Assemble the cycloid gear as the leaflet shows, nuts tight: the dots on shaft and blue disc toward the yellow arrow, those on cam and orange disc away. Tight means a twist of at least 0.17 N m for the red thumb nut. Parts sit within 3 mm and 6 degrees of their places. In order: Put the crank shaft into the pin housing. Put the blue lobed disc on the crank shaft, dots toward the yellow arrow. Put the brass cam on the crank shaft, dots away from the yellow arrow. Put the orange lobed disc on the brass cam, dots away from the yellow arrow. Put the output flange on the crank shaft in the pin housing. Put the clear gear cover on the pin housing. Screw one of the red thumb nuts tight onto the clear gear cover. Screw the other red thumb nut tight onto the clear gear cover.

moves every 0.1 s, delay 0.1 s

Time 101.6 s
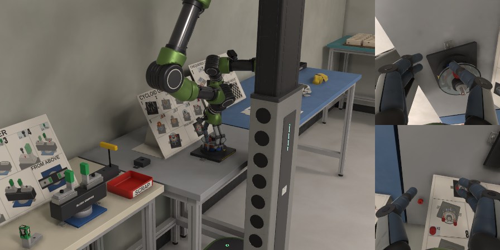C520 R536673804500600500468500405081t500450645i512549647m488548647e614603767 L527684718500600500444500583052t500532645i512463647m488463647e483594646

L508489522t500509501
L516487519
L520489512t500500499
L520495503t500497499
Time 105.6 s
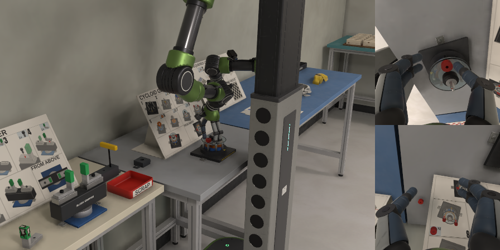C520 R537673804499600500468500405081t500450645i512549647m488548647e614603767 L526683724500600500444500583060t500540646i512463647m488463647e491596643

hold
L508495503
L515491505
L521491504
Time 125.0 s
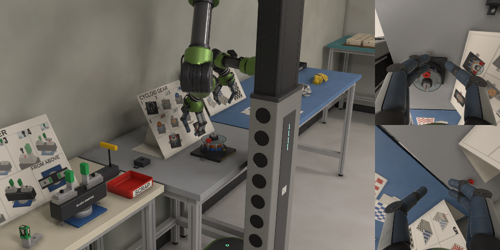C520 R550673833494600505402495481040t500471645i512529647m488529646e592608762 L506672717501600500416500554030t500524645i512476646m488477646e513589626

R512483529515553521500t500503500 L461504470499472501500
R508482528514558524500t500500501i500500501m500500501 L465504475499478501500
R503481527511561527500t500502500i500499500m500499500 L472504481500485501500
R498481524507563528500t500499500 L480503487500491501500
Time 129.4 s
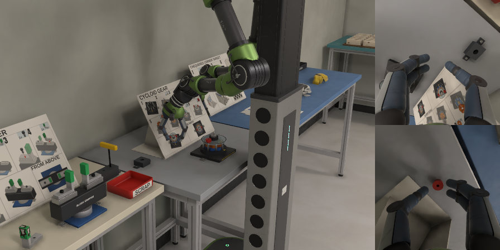C520 R513698836500600500591500542034t500474645i512525646m488525646e578610779 L488674704500600500401500515030t500524645i512476646m488477646e554589636

R500512500
R501509500
hold
hold
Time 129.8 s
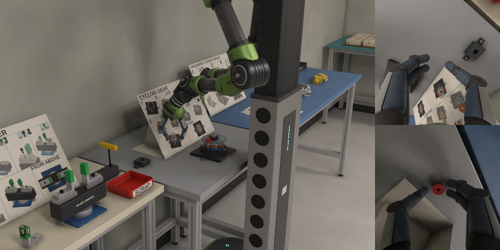C520 R513701836500600500591500542034t500474645i512525646m488525646e576609780 L488674704500600500401500515030t500524645i512476646m488477646e554589636

hold
R500500500t500504500i500496500m500497500
Rm500496500
Rt500505500i500496500m500496500
Rt500505500i500496500m500496500
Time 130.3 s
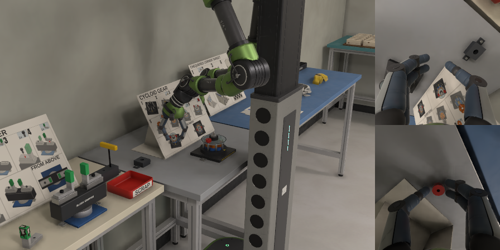C520 R513702836500600500591500542028t500477645i512522646m488522646e576609781 L488674704500600500401500515030t500524645i512476646m488477646e554589636

Rt500505500i500496500m500496500
Rt500505500i500496500m500496500
Rt500505500i500496500m500496500
Rt500499500i500496500m500501500
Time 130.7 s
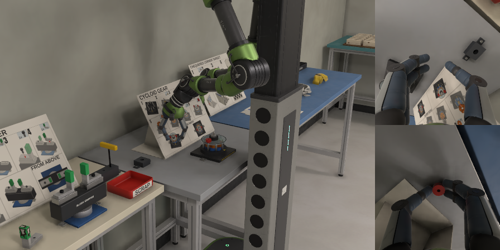C520 R513702836500600500591500542019t500482645i512518646m488519646e576609781 L488674704500600500401500515030t500524645i512476646m488477646e554589636

Rt500499500i500495500m500501500
Rt500504498i500498499m500497499
Rt500510497i500497498m500494498
Rt500508498i500499499m500495499
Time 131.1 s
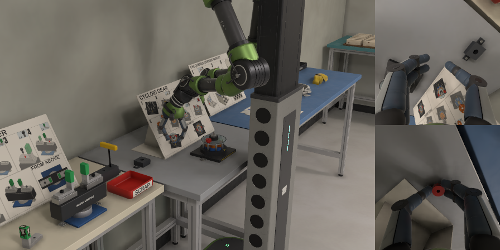C520 R513702836500600500591500542017t500482645i512515646m488519646e576609781 L488674704500600500401500515030t500524645i512476646m488477646e554589636

Rt500507498i500497499m500494498
Ri500496499m500493498
Rt500506498m500492498
Rt500507498
hold
Ri500496499
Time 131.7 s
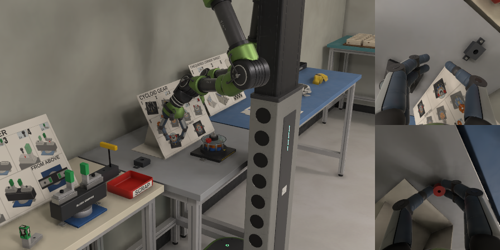C520 R513702836500600500591500542015t500484645i512516646m488519647e576609781 L488674704500600500401500515030t500524645i512476646m488477646e554589636

Rt500507497i500495498m500492497
R502493500500497500500
R503480500500492500500t500508497m500491497
R510470502500483500500
R522467505500471500500
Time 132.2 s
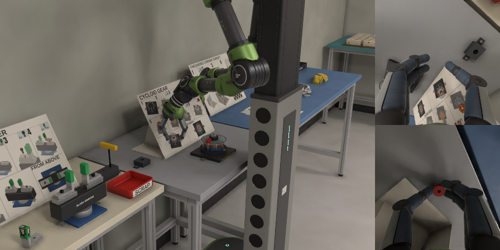C520 R514700836500600500589500545015t500484645i512515646m488518646e577609780 L488674704500600500401500515030t500524645i512476646m488477646e554589636

R537473507500459500500t500509497i500494498m500490497
R550482508500447500500
R557490504504441499500
R559494499512438500500
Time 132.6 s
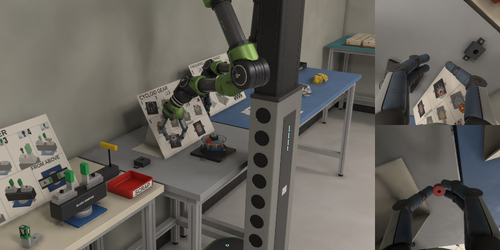C520 R523691837499600501566500575015t500484645i512515646m488518646e578609780 L488674704500600500401500515030t500524645i512476646m488477646e554589636

R558496493517437500500
R554496490520436500500
R549496487518434497500
R544496485513432493500
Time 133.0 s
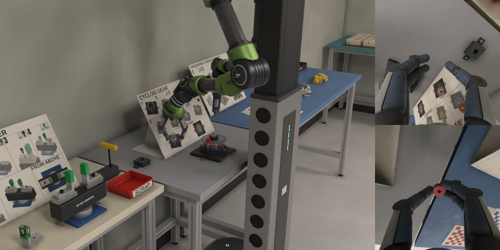C520 R541689837493599515503485599015t500484645i512515646m488518646e582610771 L488674705500600500401500515030t500524645i512476646m488477646e554589637

R537495481508431490500
R527493474503430487500
R515491468499430486500
R501490463496431486500
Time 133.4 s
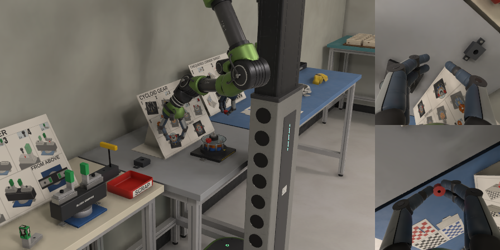C520 R553688831487597519434477572015t500484645i512515646m488518646e589608760 L488674704499600500401499515030t500524645i512476646m488477646e554589636

R489490462494432486500
R480490462493432486500
R475490463495432487500
R473490465497431491500
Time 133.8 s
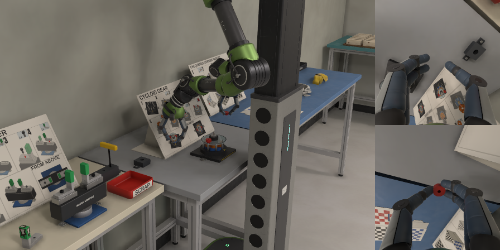C520 R552685819493600505400492506015t500484645i512515646m488518646e597607758 L488674704499600500401499515030t500524645i512476646m488477646e554589636

R473491465499431495500
R475491465499431498500
R476490463500431499500
R478490462500430500500
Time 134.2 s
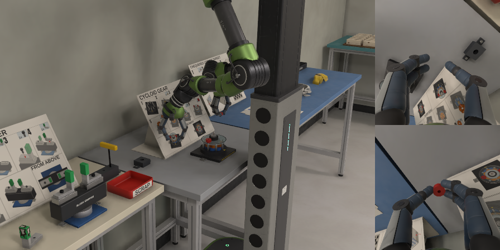C520 R543682808500600500424500435015t500484645i512515646m488518646e607605764 L488674704500600500401500515030t500524645i512476646m488477646e554589637

R480489460500430501500
R483489459499430501500
R486488457499431501500
R489487456499431501500
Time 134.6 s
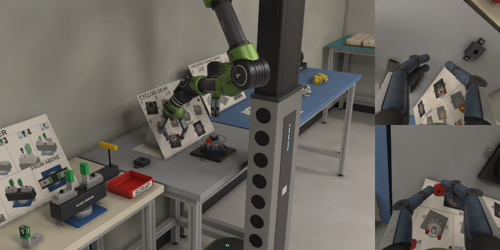C520 R536678795501600501492501400015t500484645i512515646m488518646e618602774 L488674704499600500401499515030t500524645i512476646m488477646e554589637

R493486453499431501500
R496486451499431501500
R500485448499431501500
R504485446499432500500
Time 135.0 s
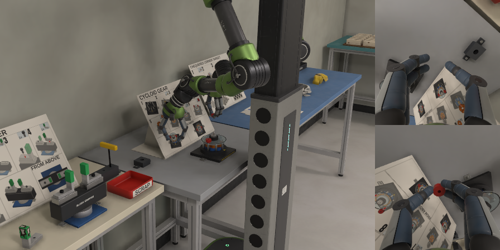C520 R533674781501600501564501423015t500484645i512515646m488518646e625598786 L488674704499600500401499515030t500524645i512476646m488477646e554589637

R507485443498433500500
R508487440498435500500
R508492441498441500500
R508500447498451500500
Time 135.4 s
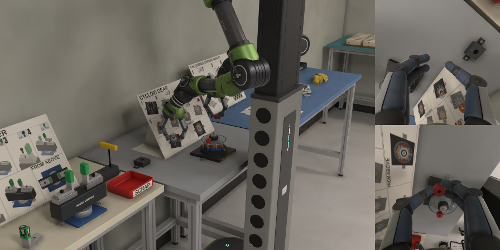C520 R535669763500600502599500487015t500484645i512515646m488518646e626594800 L488674704499600500401499515030t500524645i512476646m488477646e554589636

R506512459498465500500
R504526474498479500500i500495499m500489496
R502532487
R501530495
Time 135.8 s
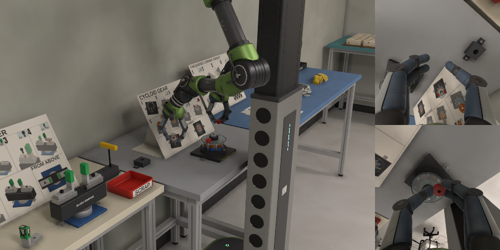C520 R536672749499600502594500533015t500484645i512515646m488518646e619596806 L488674704499600500401499515030t500524645i512476646m488477646e554589636

R501522498
R501513500
R500507500
hold
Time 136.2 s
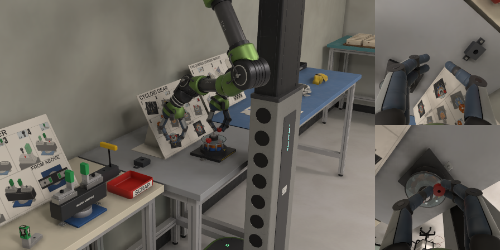C520 R537680748499600501593500536015t500484645i512515646m488518646e617597805 L488674704499600500401499515030t500524645i512476646m488477646e554589636

hold
hold
R499501500499500499500
R499502501
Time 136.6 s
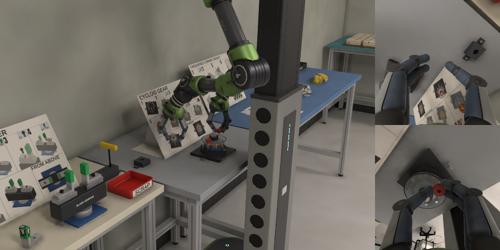C520 R537681748499600500593500536015t500484645i512515646m488518646e617597804 L488674704499600500401499515030t500524645i512476646m488477646e554589636

R499503501
R499504500
R500505500
R500506500
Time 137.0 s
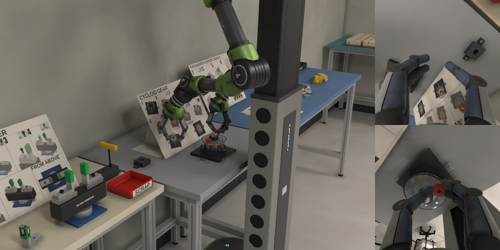C520 R536682748500600499593500536015t500484645i512515646m488518646e618597803 L488674704499600500401499515030t500524645i512476646m488477646e554589636

R500507500
R500507500500502500500
R500505500500513500500
R501503501500526499500
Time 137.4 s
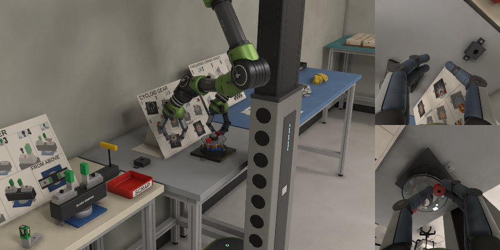C520 R536684748500600499594500535015t500484645i512515646m488518646e617598803 L488674704499600500401499515030t500524645i512476646m488477646e554589636

R501501501500539500500
R501500501500547500500
R501500501501553501500
R501500501501555501500
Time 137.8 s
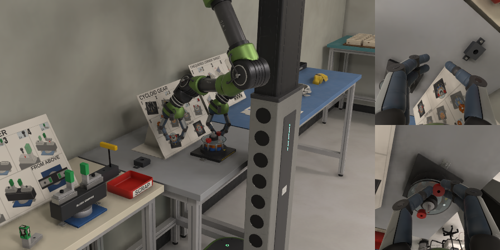C520 R537684748501600499600499495015t500484645i512514646m488517646e611599806 L488674704499600500401499515030t500524645i512476646m488477646e554589636

R501500501501556501500
R501500500501556500500
R501500500501546500500
R500500500501530500500
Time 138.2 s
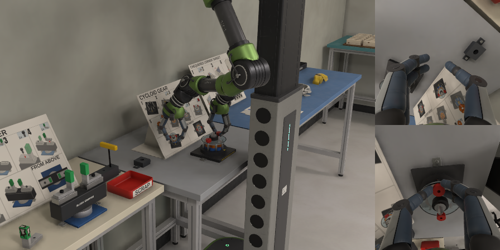C520 R537684749500600499579499438015t500484645i512514646m488517646e603602804 L488674704499600500401499515030t500524645i512476646m488477646e554589636

R500500500
hold
hold
hold
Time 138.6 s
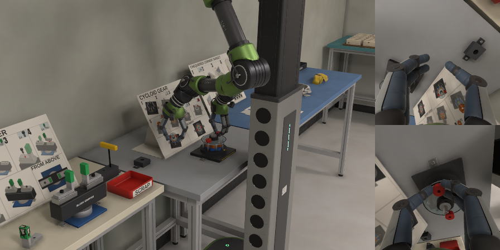C520 R537684749499600500566500425015t500484645i512514646m488517646e600604800 L488674704499600500401499515030t500524645i512476646m488477646e554589636

R500500499t500507498i500497499m500493498
R501500498t500502499i500499499m500498499
R501500496t500499500i500501500m500501500
R502500494t500498500i500502500m500502500
R503500492t500498499i500504500m500504500
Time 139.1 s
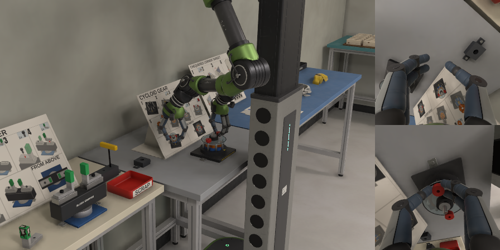C520 R537684748500600500566500425018t500481646i512515646m488518646e600604800 L488674704499600500401499515030t500524645i512476646m488477646e554589636

R504500491t500497499i500505500m500505500
R504500491t500489499i500513500m500512500
R504500490t500482499i500519501m500518501
R503500491500499499500t500483499m500513501
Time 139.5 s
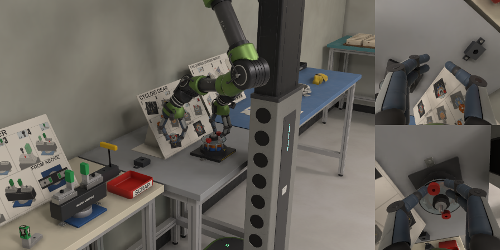C520 R538684746499600500566500425036t500471645i512523646m488526646e598605800 L488674704500600500401500515030t500524645i512476646m488477646e554589637

R504500493m500508500
R509500498t500498500
R516500502500500500500t500503501
R520500503t500504501
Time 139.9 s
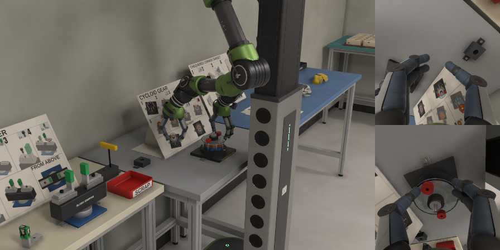C520 R540684744500600500566500425061t500458645i512536647m488536646e596605800 L488674704499600500401499515030t500524645i512476646m488477646e554589636

R521500500
R520500494t500506500
R516500488t500508500
R509497482t500509500
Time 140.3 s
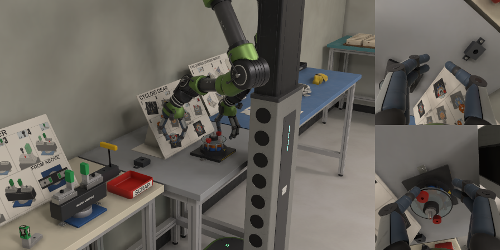C520 R546684744500600500566500425062t500457646i512536647m488537646e595604804 L488674704500600500401500515030t500524645i512476646m488477646e554589636

R502494478t500509499
R493490478t500507499
R485487480
R481490489t500499500 L499500499
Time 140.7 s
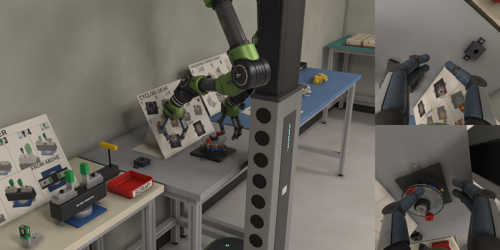C520 R547682738500600500566500425053t500466645i512536647m488537646e592605802 L488673704499600500401499515030t500524645i512476646m488477646e554589637

R481495498t500497500
R483501506t500496500
R487506513
R493510517
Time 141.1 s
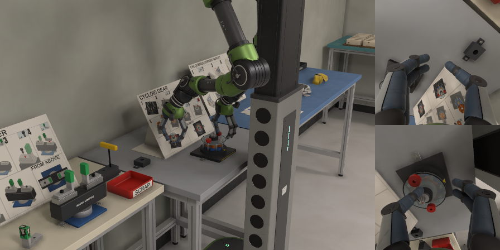C520 R541681737500600500566500425056t500464645i512536647m488537646e592606798 L487674704500600500401500515030t500524645i512476646m488477646e554589637

R499512520t500498501
R507509519
R515508518t500497501
R521505513
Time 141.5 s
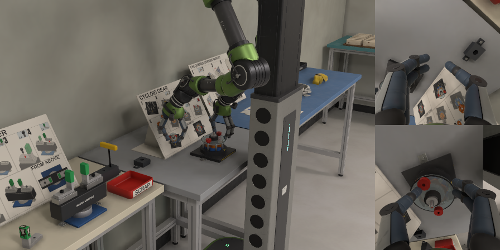C520 R540683742500600500567500426061t500458646i512536647m488537646e595605799 L487674704500600500401500515030t500524645i512476646m488477646e554589637

R522502504t500504500
R520500495t500506500
R516500487t500507500
R509497481t500508500
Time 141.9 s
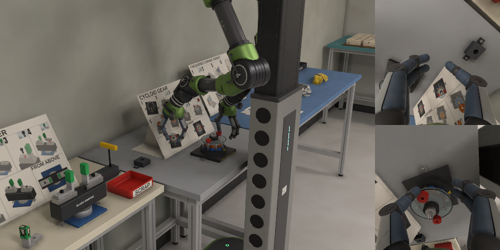C520 R546684744500600500566500425062t500457646i512536647m488537646e595604804 L488673705499600500401499515030t500524645i512476646m488477646e554589637

R502493478t500508499
R493489478t500507499
R485487480t500505499
R481489488
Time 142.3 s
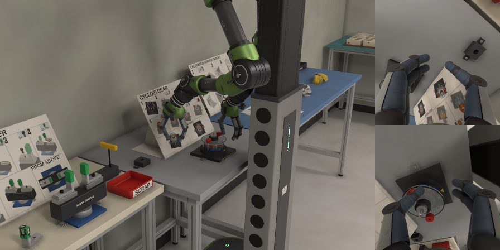C520 R547682738500600500566500425054t500466645i512536647m488537646e592605802 L488673704499600500401499515030t500524645i512476646m488477646e554589637

R481495497t500498500
R483501505t500496500
R487506512
R493510517
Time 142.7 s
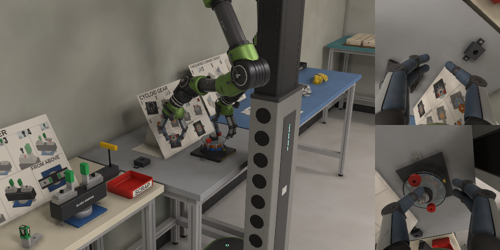C520 R541681737500600500566500425055t500464645i512536647m488537646e592606798 L487674704500600500401500515030t500524645i512476646m488477646e554589636

R499511520
R507509519t500498501
R515507518
R521506512
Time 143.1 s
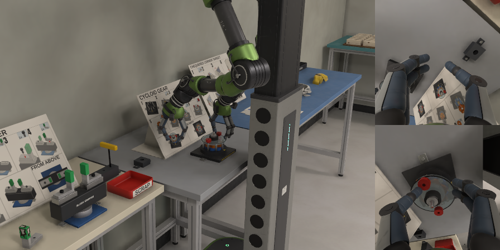C520 R540683742499600500567501426061t500459645i512536647m488537646e595605799 L487674704500600500401500515030t500524645i512476646m488477646e554589637

R522502504
R520501495t500506500
R516499487t500507500
R509497481t500508500
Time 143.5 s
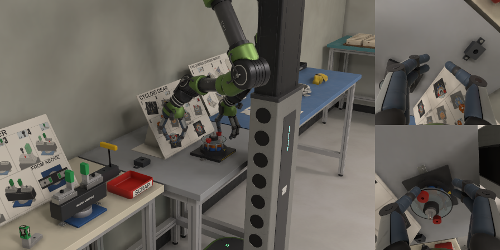C520 R546684744500600500566500425061t500458646i512536647m488537646e595604804 L488673705499600500401499515030t500524645i512476646m488477646e554589637

R502493478t500507499
R493490479t500506499
R485487480
R481490488t500500499
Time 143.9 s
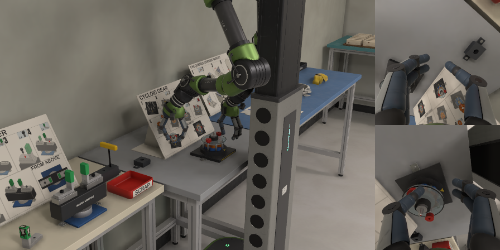C520 R547682738500600500566500425053t500466645i512536647m488537646e592605802 L488673704499600500401499515030t500524645i512476646m488477646e554589637

R481495497t500497500
R483501505t500496500
R487506513
R493510517
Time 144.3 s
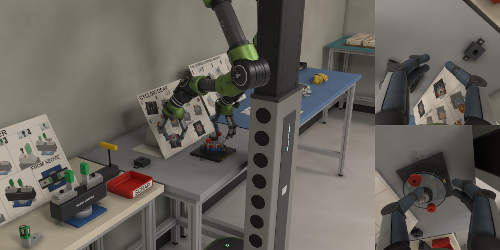C520 R541681737500600500566500425056t500463645i512536647m488537646e592606798 L488674704500600500401500515030t500524645i512476646m488477646e554589636

R500511520
R507509519t500499501
R514507517t500498501
R520506512
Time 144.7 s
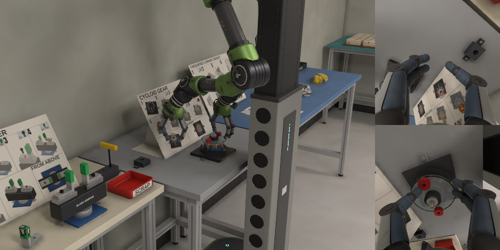C520 R540683742499600500567501426060t500459645i512536647m488537646e595605800 L487674704500600500401500515030t500524645i512476646m488477646e554589637

R522502504t500504500
R521500495t500506500
R517499487t500507500
R509497481t500508500
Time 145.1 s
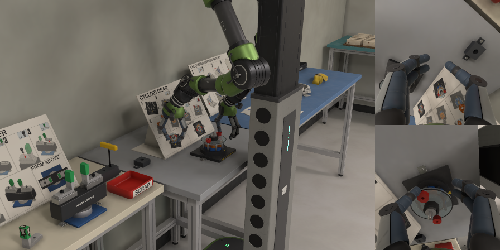C520 R546684744500600500566500425061t500458646i512536647m488537646e595604804 L488673705499600500401499515030t500524645i512476646m488477646e554589637

R501493478
R493490479t500505500
R486487480
R482490489t500499500
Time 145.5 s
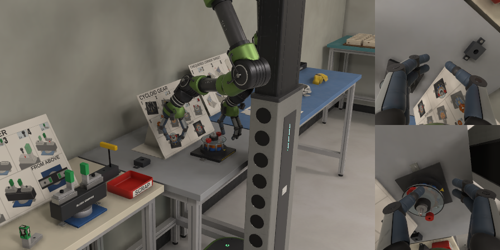C520 R547682738500600500566500425053t500466646i512536647m488537646e592605802 L488673704499600500401499515030t500524645i512476646m488477646e554589637

R481495497t500497500
R483501506t500496500
R487506512
R493510517
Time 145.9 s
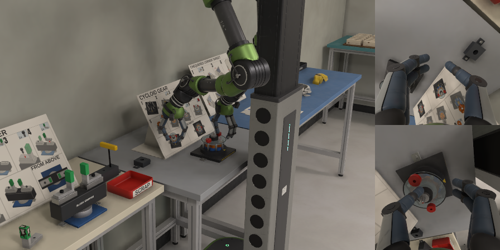C520 R541681737500600500566500425056t500463646i512536647m488537646e592606798 L488674704500600500401500515030t500524645i512476646m488477646e554589637

R498511519
R500509516
R500507513t500498500
hold
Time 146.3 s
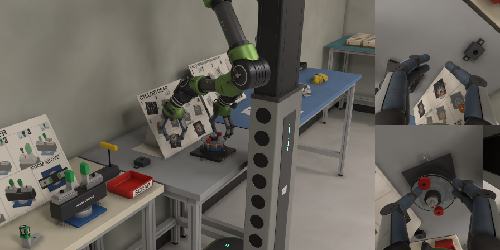C520 R539683742500600500567500426059t500460646i512536647m488537646e595605799 L487674704500600500401500515030t500524645i512476646m488477646e554589637

hold
Rt500501500
Rt500501500
hold
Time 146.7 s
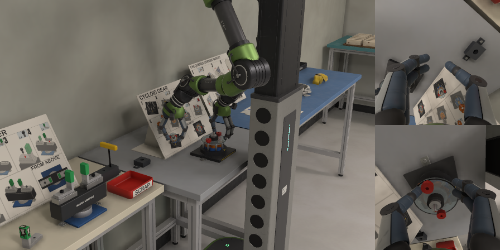C520 R539684743500600500566500425058t500461646i512536647m488537646e596605800 L488673704499600500401499515030t500524645i512476646m488477646e554589637

hold
Rt500502500
hold
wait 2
Rt500502500
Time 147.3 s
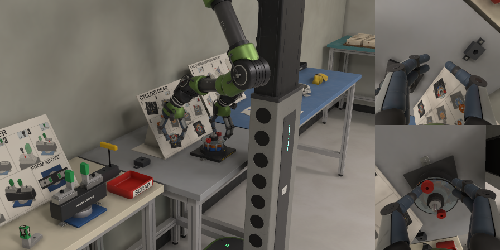C520 R539684743500600500566500425058t500461646i512536647m488537646e596605800 L488674704499600500401499515030t500524645i512476646m488477646e554589637

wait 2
R505500502
R512500505
R519500505
R522500502
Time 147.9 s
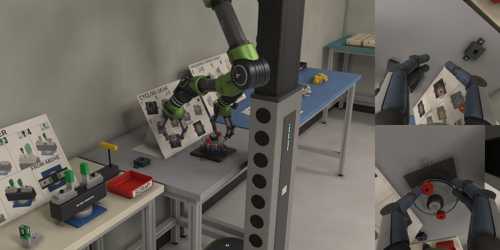C520 R541684744500600500566500425059t500460646i512536647m488537646e596605801 L487674704500600500401500515030t500524645i512476646m488477646e554589637

R521500496t500505499
R518500489t500507499
R511498482t500508499
R504495478t500508499
